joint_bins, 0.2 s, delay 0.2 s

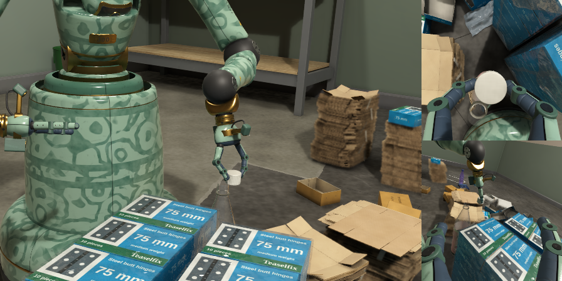R joints 20 29 -6 86 115 -80 -26, 399 -125 499, 11 99 -9, 93 -7 36, 83, tips 0 -49 96, 0 49 97. L joints 26 38 -38 108 16 -75 142, 410 178 389, 35 6 -93, 15 -99 0, 23, tips 0 16 96, 0 -18 96. Torso joints 44. Camera 1217 -256 730, -87 41 -29, 41 91 5

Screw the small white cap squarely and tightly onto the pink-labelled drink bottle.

128 128 128 128 128 128 128 255 128 128 128 128 128 128 116 135 128 139 123 131 135 26 128 132 130 128 123 131 128
